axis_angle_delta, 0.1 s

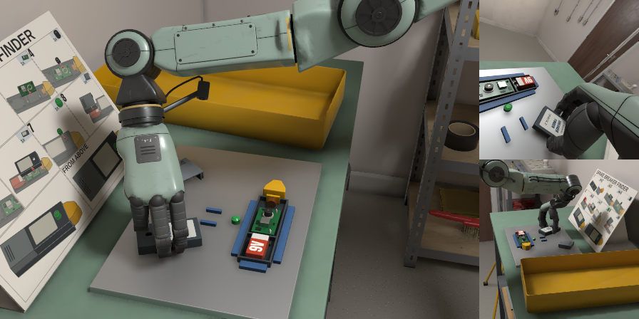R 714 -40 35, 0 0 -100, -2 100 0, 43, tips 19 24 148, 31 86 150, 8 87 150, -13 50 71. Camera 722 608 600, -15 -81 -56, -98 18 0

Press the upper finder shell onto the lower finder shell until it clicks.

position: -0.3 0.0 1.4; rotation: 0.00 0.00 -1.00 2.0; gripper: 2.9; thumb: 0.5 4.6 -1.7; index: -0.3 -2.4 -0.6; middle: -0.1 -2.3 -0.8; ring: 0.0 0.1 -0.3
